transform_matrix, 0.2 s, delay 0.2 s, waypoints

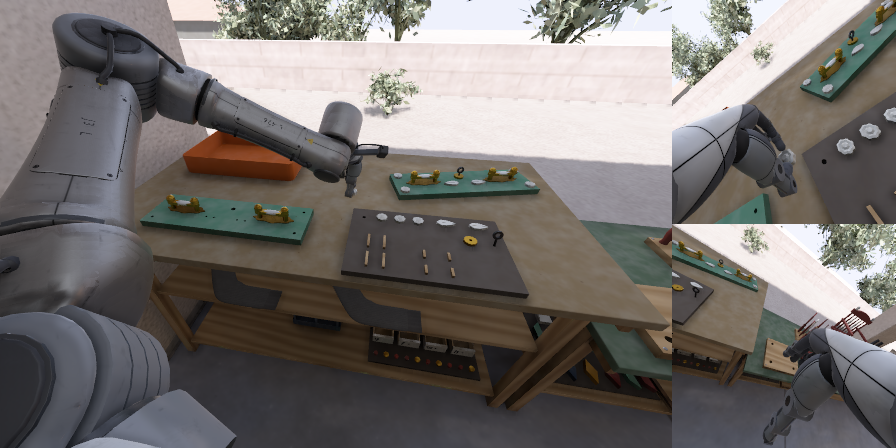R 501 -452 254, 0 0 -100, 100 0 0, 104, tips 9 -10 133, 25 112 135, 7 113 135, -11 113 131. L 688 308 102, 1 1 -100, -94 -34 -1, 10, tips 17 -32 122, 18 -70 123, 7 -48 73, -11 -45 64. Base. Head 29 39. Camera 129 41 482, 68 38 -63, 49 -87 0
right matrix: 0.000 1.000 -0.002 0.501 1.000 0.000 0.002 -0.452 0.002 -0.002 -1.000 0.254; gripper: 0.104; thumb: 0.009 -0.010 0.133; index: 0.025 0.112 0.135; middle: 0.007 0.113 0.135; ring: -0.011 0.113 0.131
left matrix: 0.335 -0.942 0.005 0.688 -0.942 -0.335 0.007 0.308 -0.005 -0.007 -1.000 0.102; gripper: 0.010; thumb: 0.017 -0.032 0.122; index: 0.018 -0.070 0.123; middle: 0.007 -0.048 0.073; ring: -0.011 -0.045 0.064
base: 0.000 0.000 0.000
head: 0.513 0.674

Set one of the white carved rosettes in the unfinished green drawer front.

right matrix: 0.001 1.000 -0.002 0.501 1.000 -0.001 0.001 -0.451 0.001 -0.002 -1.000 0.255
left matrix: 0.318 -0.948 -0.001 0.669 -0.948 -0.318 0.004 0.361 -0.004 0.000 -1.000 0.108; gripper: 0.000; thumb: 0.017 -0.034 0.121; index: 0.018 -0.067 0.122
head: 0.511 0.675
